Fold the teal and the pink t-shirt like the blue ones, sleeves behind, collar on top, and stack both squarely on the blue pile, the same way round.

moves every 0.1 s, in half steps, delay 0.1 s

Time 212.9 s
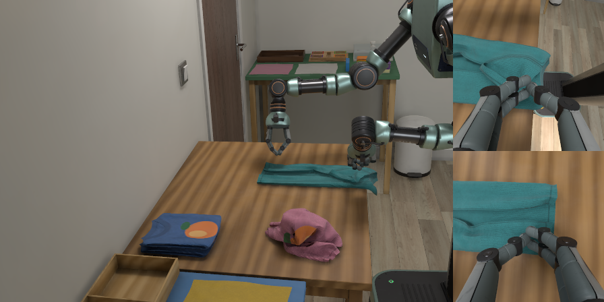C523 R537698696491590456401498515005t500489646i512510648m488511648e622638718 L603697655513578562599496484004t500511646i512490647m488490648e675655611

R508488507498506514500i500530499m500530499 L459488496504488516500t500530500i500466499m500467499
R511486505497508516500t500478499i500521498m500521498 L451486498503486518500t500523498i500478498m500476498
R513486506496510520500t500491499 L446484498502484520500t500510499i500487499
R515488507496512520500 L444484500504484520500
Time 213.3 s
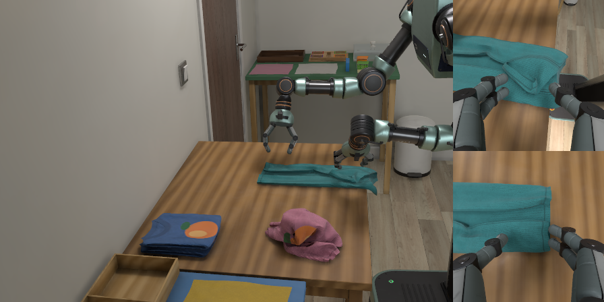C523 R538695697479587455403487521067t500457646i512541647m488541647e631644717 L593694654498577564599508494067t500543646i512459647m488458647e673656608

R513488506496512522500 L444486500504484520500t500501500i500498500m500499500
R513486504496512522500 L446488500504482522500
R513488504497512522500 L448488501504482522500
R511490503498512520500 L455490503504482520500
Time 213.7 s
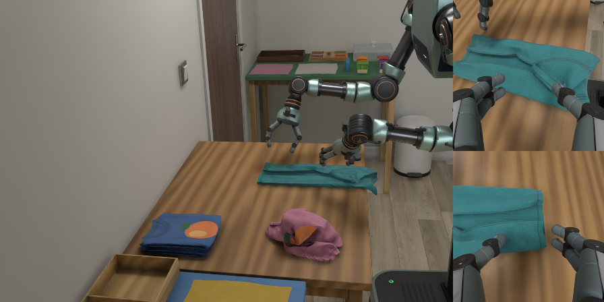C523 R540693698462581456408473530070t500456646i512543647m488543647e642650716 L580692654479573564597523506070t500544646i512457647m488457647e672656607

R512494502496510520500 L457492506504482522500
R513494500497508522500 L458496506502486521500
R513496500499506523500 L463498505501492523500
R511496497503500524500 L465498506499498525500
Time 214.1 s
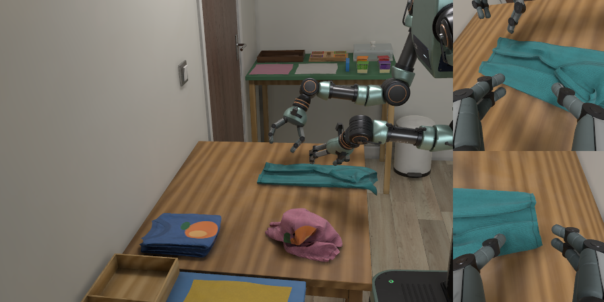C523 R542692699447573457416460536070t500456646i512543647m488543647e652654714 L571691655462568563591537516070t500544646i512457647m488457647e672656610

R511498499507494525500 L467500507496502526500
R511498497507492525500 L467500507496504526500
R513498498508492523500 L469500507496506526500
R511496497508492523500 L470500508496506526500
